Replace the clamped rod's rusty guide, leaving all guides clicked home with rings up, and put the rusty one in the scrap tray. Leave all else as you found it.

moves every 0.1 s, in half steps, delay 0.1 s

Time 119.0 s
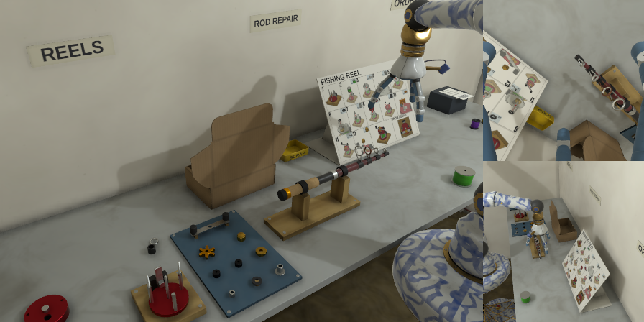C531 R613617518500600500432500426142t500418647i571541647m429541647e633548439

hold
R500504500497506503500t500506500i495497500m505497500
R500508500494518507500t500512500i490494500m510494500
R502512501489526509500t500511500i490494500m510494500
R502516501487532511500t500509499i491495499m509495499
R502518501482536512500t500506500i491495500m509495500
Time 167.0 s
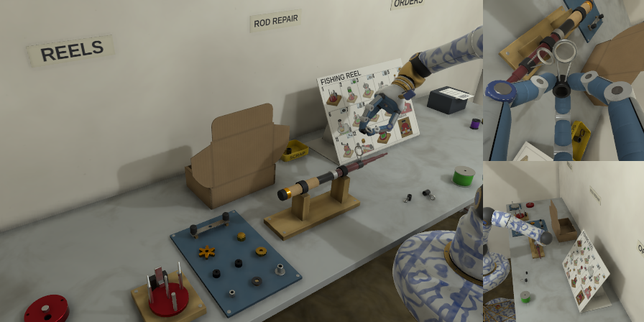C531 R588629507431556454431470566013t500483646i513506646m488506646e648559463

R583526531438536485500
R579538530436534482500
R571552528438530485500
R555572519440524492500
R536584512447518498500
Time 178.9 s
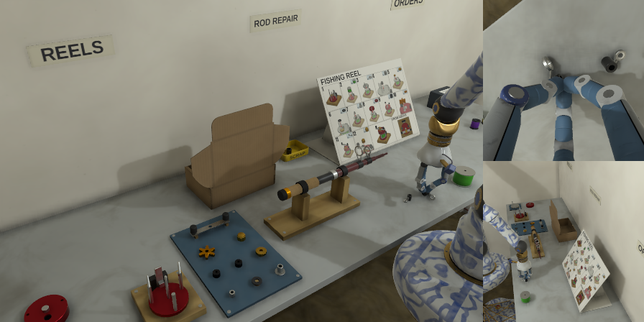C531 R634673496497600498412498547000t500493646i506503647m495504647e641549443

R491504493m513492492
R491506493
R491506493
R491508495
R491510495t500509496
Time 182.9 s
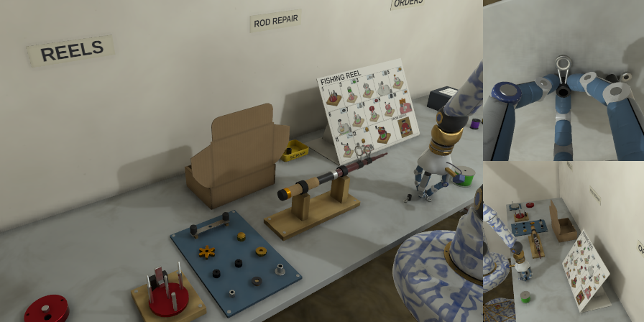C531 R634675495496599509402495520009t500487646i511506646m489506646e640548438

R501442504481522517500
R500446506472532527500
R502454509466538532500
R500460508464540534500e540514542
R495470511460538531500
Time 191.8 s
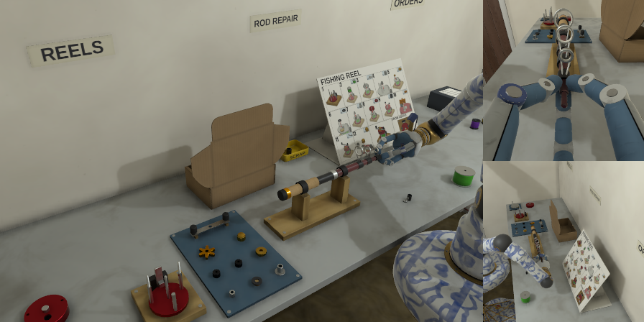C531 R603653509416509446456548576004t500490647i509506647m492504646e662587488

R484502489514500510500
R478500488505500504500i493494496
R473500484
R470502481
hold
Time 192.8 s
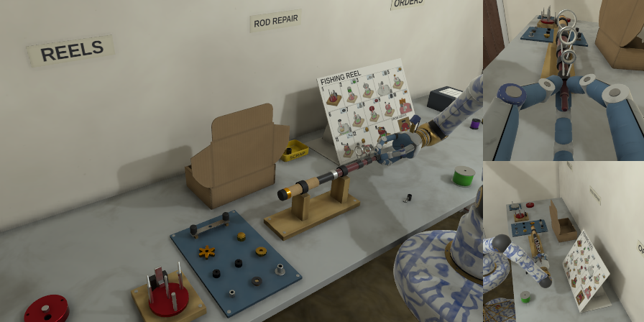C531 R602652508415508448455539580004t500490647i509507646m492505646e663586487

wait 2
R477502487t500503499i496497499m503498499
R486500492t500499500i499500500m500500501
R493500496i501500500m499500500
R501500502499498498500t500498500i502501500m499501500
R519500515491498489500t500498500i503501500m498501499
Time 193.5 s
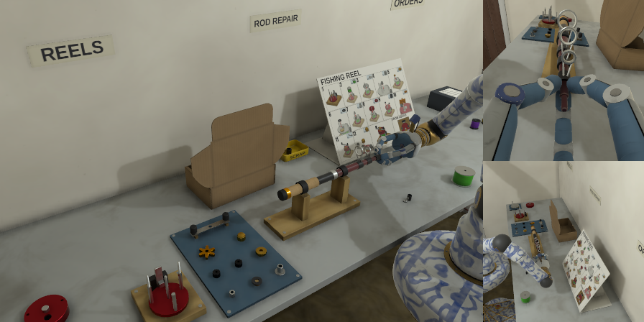C531 R602653508416508447454540579007t500488647i510508646m491505647e662587487

R540500528486500482500t500497500i503501500m498502499
R551498526497502472500t500491499i508504500m493504500
R546496513514500464500i506502501m493504501
R535494487523500461500t500495500
R526496466526500457500
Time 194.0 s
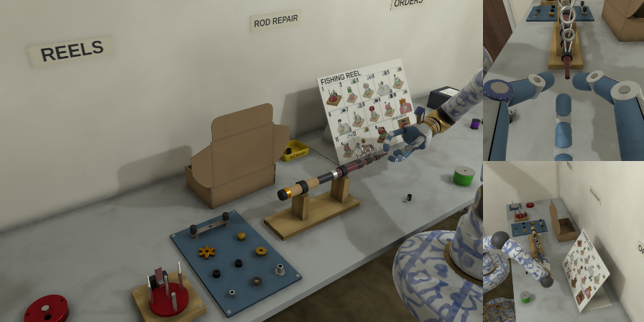C531 R613653513419529448466548581023t500479646i516511646m485509646e661583485

R520496456529500456500
R515496454527498456500
R511498453527498456500
R508500455527500456500
R507504458526500457500
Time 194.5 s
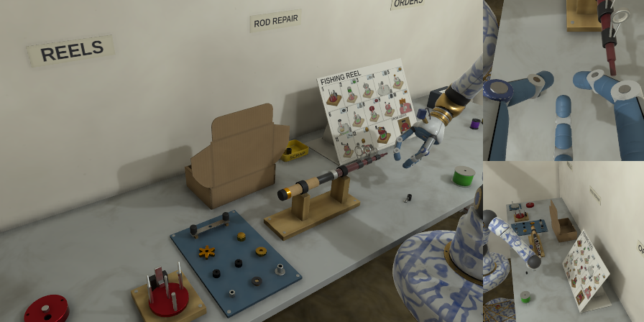C531 R618654500442573464485534593024t500479647i517510647m483510647e649557460

R506508462526500457500
R505512468527500456500
R501514473525500455500
R500520477525500455500
R499524481524500457500
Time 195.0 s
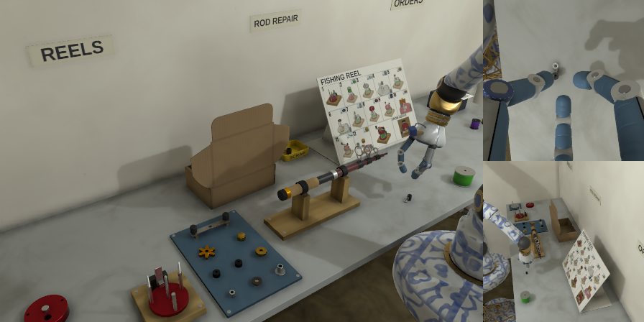C531 R621658493477596485495514599024t500479647i517510647m483510647e638548438

R498524485526500459500
R495524488525500461500
R496520493519500470500
R497512497512500480500
R498506499507500489500
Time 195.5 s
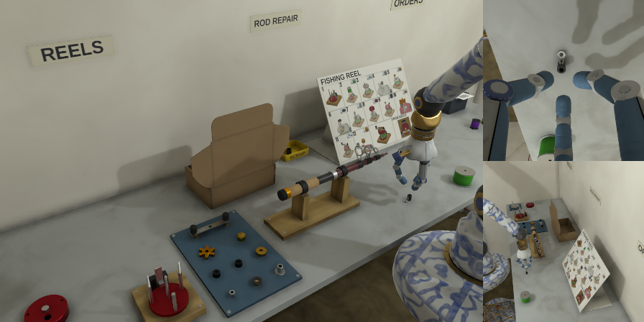C531 R621664490506600504497497600024t500479647i517510647m483510647e634547430

hold
hold
hold
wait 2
R502500499
hold
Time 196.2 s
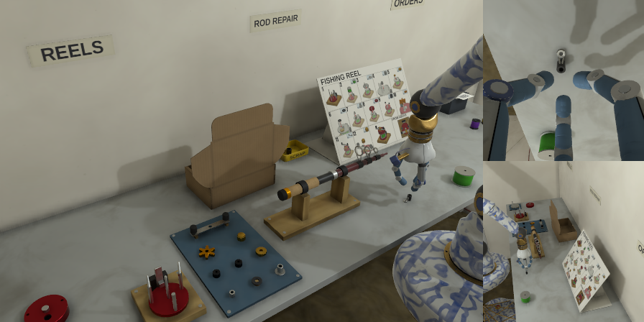C531 R621664490509599506496494600024t500479647i517510647m483510647e634547430

hold
hold
R502518499
R502534499498502499500
R502538501
R501536498t500503500i498498500m503499500
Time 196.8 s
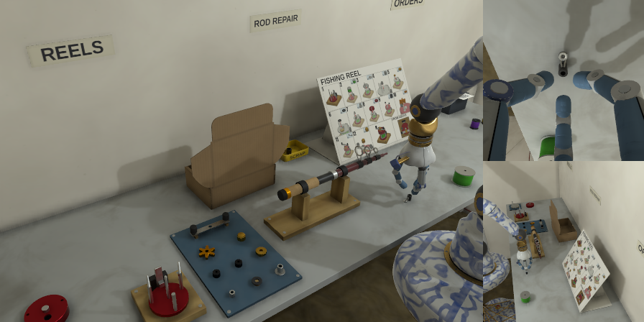C531 R621669490509599505497495600024t500479647i517510647m483510647e634548435

R501532498t500505500i496497500m504497500
R500524500t500505500i496497500m505497500
R500514500t500505500i495497500m505497500
Rt500505500i495497500m505497500
Rt500505500i495497500m505497500
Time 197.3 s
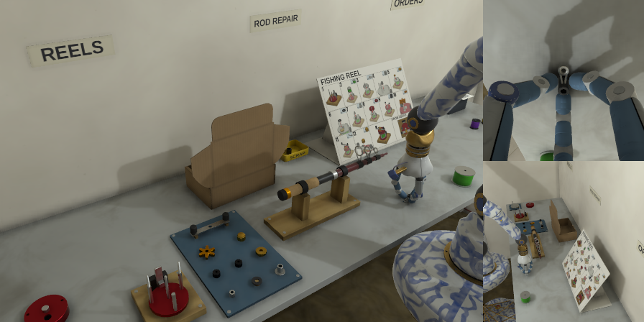C531 R621676490509599505497495600012t500486647i513507647m488507647e633549441

Rt500506500i495497500m505497500
Rt500505497i493496496m507496496
Rt500511493i486492490m514492490
Rt500510494i487492491m513492491
Rt500503499i496498498m504498498
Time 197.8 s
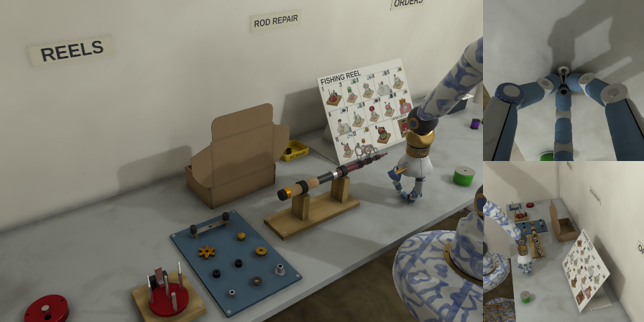C531 R621676490509599505497495600007t500488647i510506647m491505647e633549440

R500498500t500499502i501501502m498501502
Rt500498501i502501501m498502501
Rt500498501i502501501m498502501
Rt500497500i503501500m498502500
R500496500t500495500i505503500m495503500
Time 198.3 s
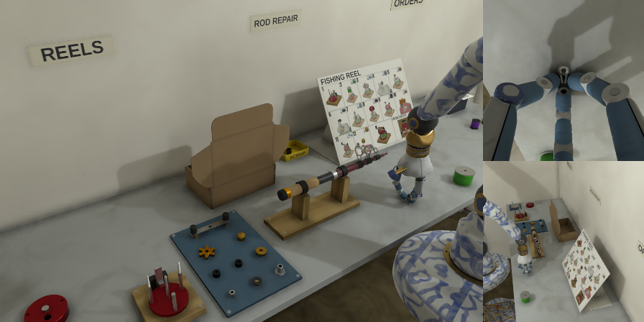C531 R621675490509599505497495600012t500486648i512507648m488507648e633549440

R500474500t500491499i508504499m493504499
R500452500t500494499i505503499
R500448500t500498499i502501499m497501499
R499458502500502500500
R500476500
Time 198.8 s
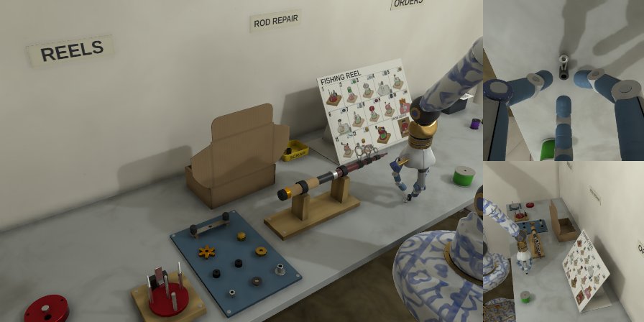C531 R621666490509599505497495600026t500479647i519510647m482510647e634547431

hold
hold
hold
hold
R499518502
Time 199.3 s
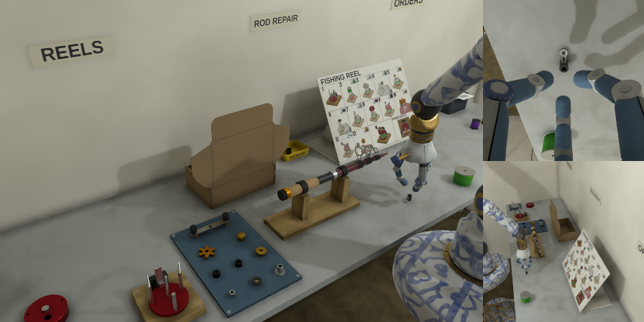C531 R621664490509599505498495600026t500479647i518510647m482510647e634547430

R499534502500498500500
R500540500
R501536498t500504500i497499500m503499500
R500530500t500506500i495497500m505498500
R500524500t500506500
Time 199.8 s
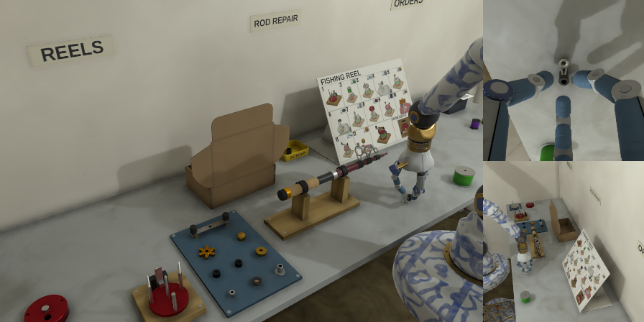C531 R621673490509599505497495600023t500481647i517510647m483510647e633548439

R500514500t500506500i495497500m505497500
Rt500506500i495497500m505497500
Rt500506500i495497500m505497500
Ri497498500m505497500
Rt500504498i494497497m505497497
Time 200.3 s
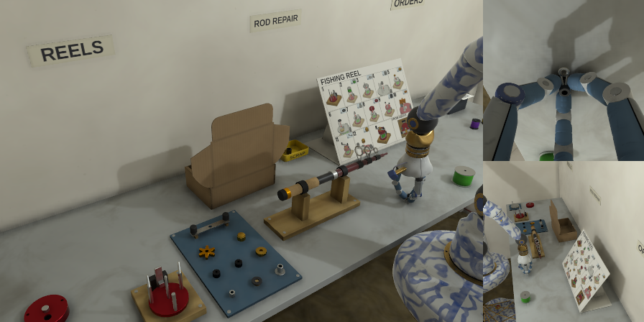C531 R621676490509599505497495600009t500489647i512507648m489507648e633549440

Rt500510494i487493492m512493492
R500496500t500515490i480489486m519489486
R500472500499500504500i480488486
R502448501495500509500t500514492
R505438504485500523500
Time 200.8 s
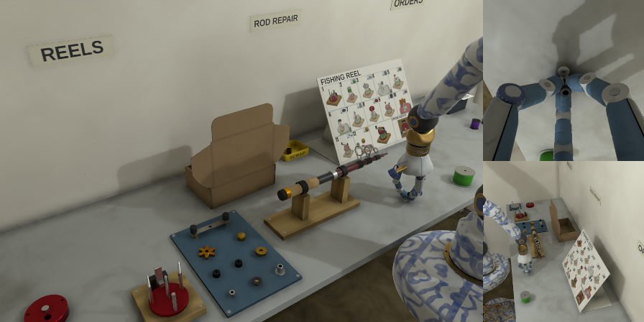C531 R621673490508600505497495600005t500491646i511506647m491505646e634548438

R504442507475498537500i481489487m517491489
R503450513471498544500
R502458515471500544500
R500466521471500544500
R499474527471502546500e543524578
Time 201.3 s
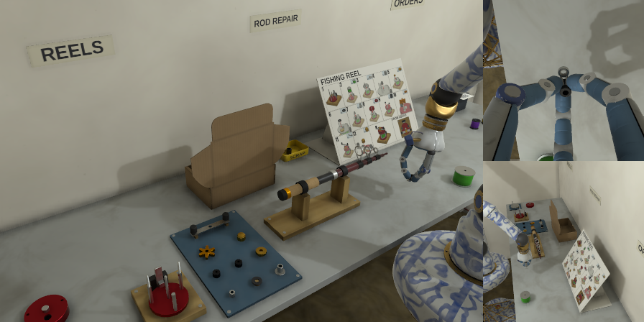C531 R621657492473595482494517598005t500491646i511506647m491505646e639549441

R497484534471502546500
R496490538469502545500
R493496542469502543500i481488487m518492489
R490500545467502543500
R489502547467502543500
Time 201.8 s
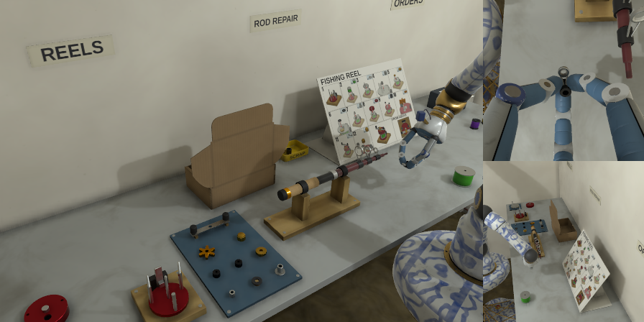C531 R618653501439568460484539591005t500491646i511506647m491505646e652561466

R489502547469502543500
R488504544469502543500
R484504541472502540500
R483504533477502531500
R484504520484502520500
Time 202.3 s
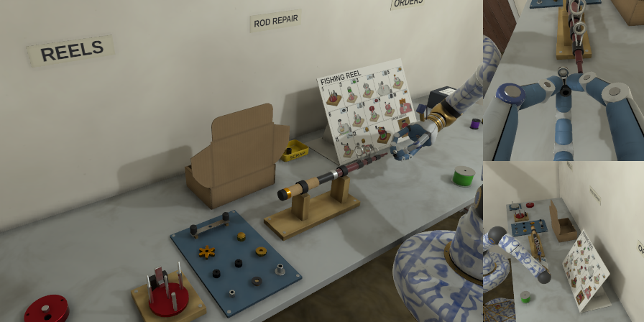C531 R615652512421532447468553579005t500491646i511506647m491505646e661579483

R489502509493502511500
hold
Rt500513493i480489486m517492489
hold
R498500499498500501500
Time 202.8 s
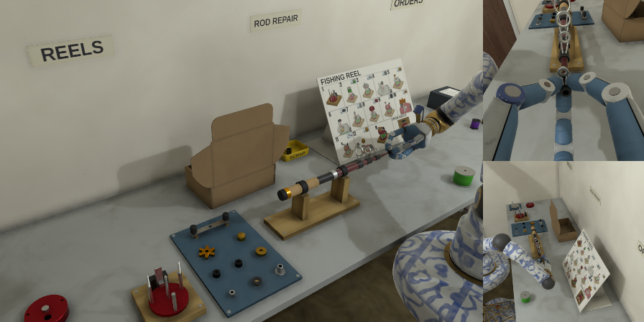C531 R612652515418520446464555575005t500491646i511506647m491506646e662586487

R497500497493504502500
R495500495490508506500
R496500493488510505500
R495500495489508503500
R495502496493504502500
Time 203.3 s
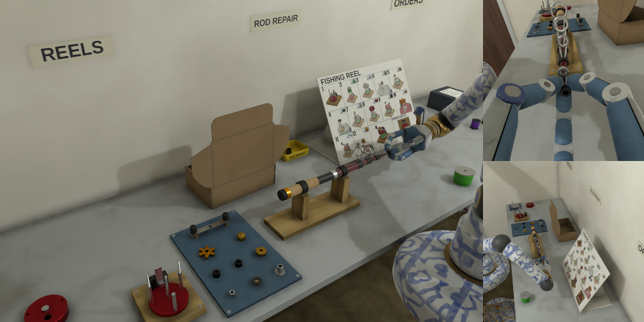C531 R612652514415514449466559573005t500491646i511506647m491506646e663587487

R495504496
R493502496
R491500493499500502500
R489500493
R491500493
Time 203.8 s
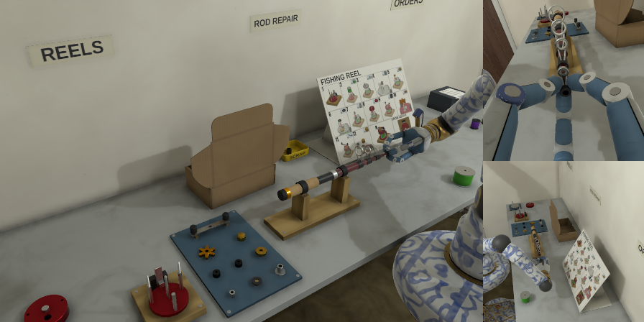C531 R610652513414511450466561572005t500491646i511506646m491506646e663587487

R491500493
R491500495
R491500495
R491500493499500502500
R493500496
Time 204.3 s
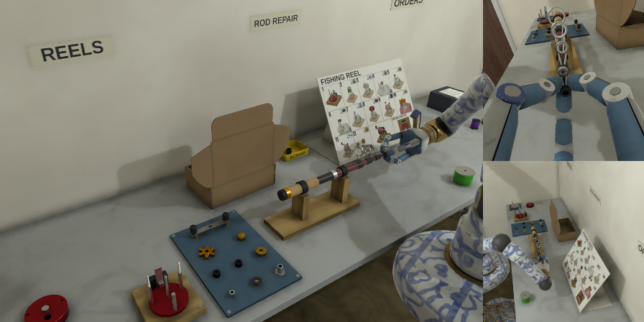C531 R608652511414511450466561572005t500491646i511506646m491506646e663586487

hold
R495500496
hold
Rt501510495i484491490m513495493
R498500499t500503498i494497497m505498498
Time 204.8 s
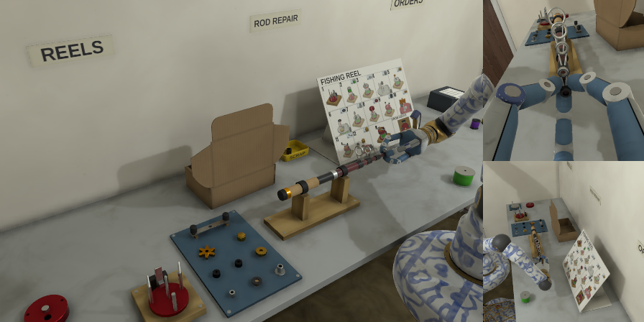C531 R607652511414510450466561572005t500491646i511506646m491506646e663586487

R502500501t500499500i501500500m499500500
Rt500499500i501500500m499500500
R500500500t500498500i501501500m499501500
Rt500498500i501501500m498501500
R502500501t500493500i504503500m495503500
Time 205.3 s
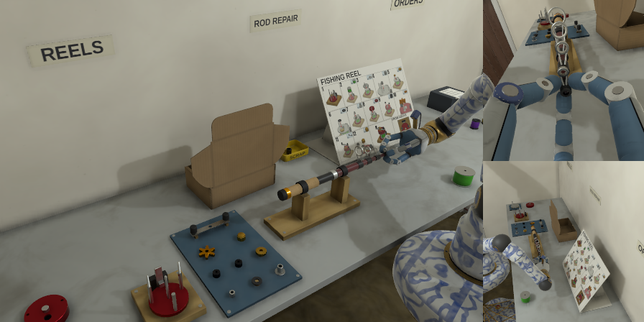C531 R608652511414510450465561572011t500488646i514507647m489507646e663587487

R511500507510496501500t500492500i506504500m494503500
R519500514518492501500t500503500i497499499m502498500
R520498516520492501500t500504500i495498500m503497500
R515498512516494500500i495498500
R509500507510496501500t500504500i496498500m504498500
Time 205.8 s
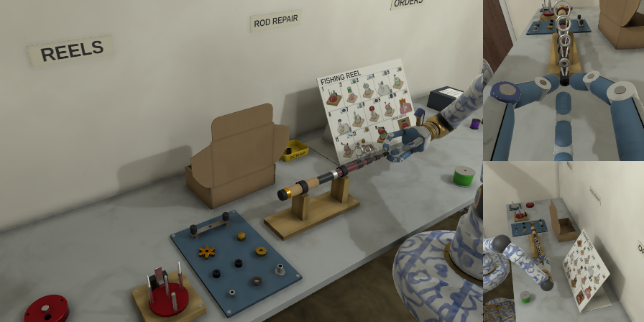C531 R611652514416516448461551577012t500487646i513508647m488507647e663587487

Rt500504500i496497500m504498500
Rt500504500i496497500m504498500
Rt500504500i495497500m504498500
Rt500504500i495497500m504498500
Rt500504500i495497500m504498500
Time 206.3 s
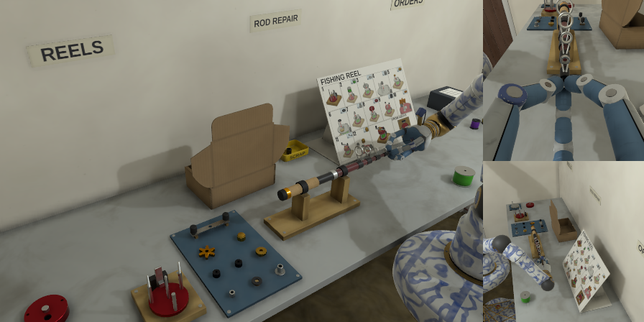C531 R612653514417517447460549578001t500492647i508504647m493504647e664587487

Rt500503498i495497497m505497497
Rt500505497i494496496m507496496
Ri494496496
Rt500505498
hold
R494498498
R489498495
R488500492
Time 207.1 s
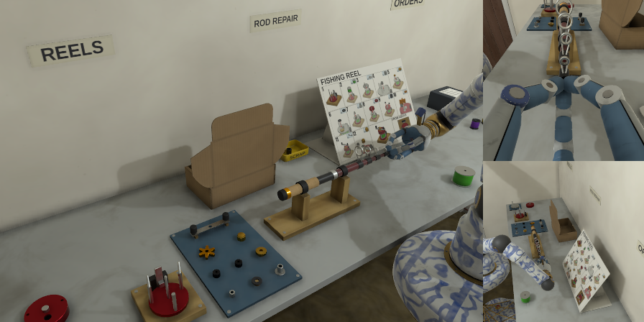C531 R611652514417517447460549578000t500493647i506503647m494504647e663587487

R484500489
R481500486
R477500485i495497498
R474502482i495498499m506497497
R470502479t500506497i494497498m508496496
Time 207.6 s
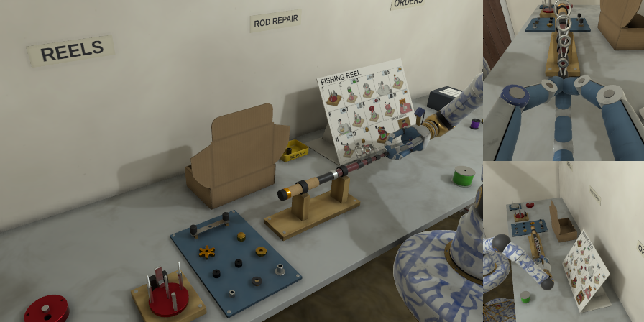C531 R610652514416517448461549578000t500493647i505503645m493504647e663586487

Ri494496498
hold
hold
R481502486t500503499i496497500m506496497
R488500492t500494500i504501501m498501498
R495500496t500485500i513507502m488507499
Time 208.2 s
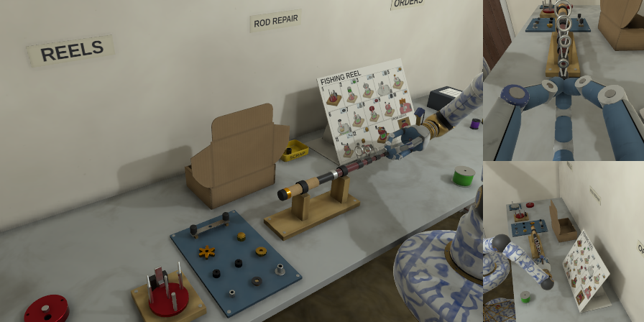C531 R610652514417516447461549578000t500492646i505504645m493504647e663586487

R502498501501498496500t500495500i504502502m498501499
R511494507505500491500t500496501i510505504m496503501
R515482512508500486500t500495500i512506503m494504500
R520452512511500482500t500488500i513507500m489507500
R518424511514500481500t500484500i515508500m485509500
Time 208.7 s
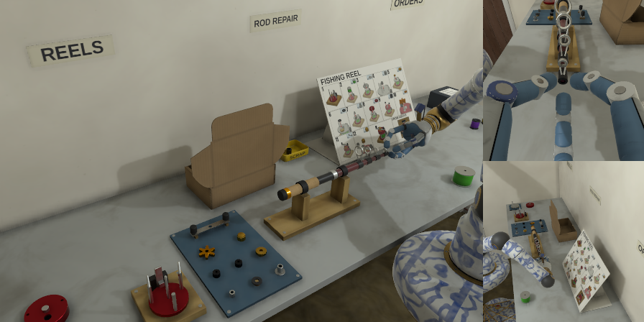C531 R613647516419527448465548580025t500479646i518511647m483510646e661581483

R516416509512500480500t500483500i515508500m484509500
R514422508511500482500
R511442507508500486500
R507462506505500491500
R503482503
